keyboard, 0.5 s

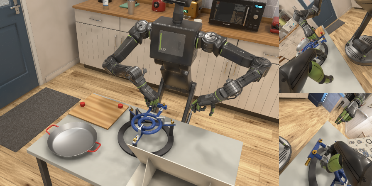R 97 850 1136, 0 100 0, 91 0 -42, 8, tips 16 31 124, 15 62 125, 7 45 63, -10 43 56, -22 42 51. L 366 802 1035, 1 100 4, 91 1 -41, 66, tips 15 -6 124, 23 -87 125, 6 -87 125, -10 -40 66, -22 -39 60. Base. Camera 967, 2 56 83, 100 -3 0

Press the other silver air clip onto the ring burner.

R> f13 x8 thumb 0 1 -1 index 0 -1 -1
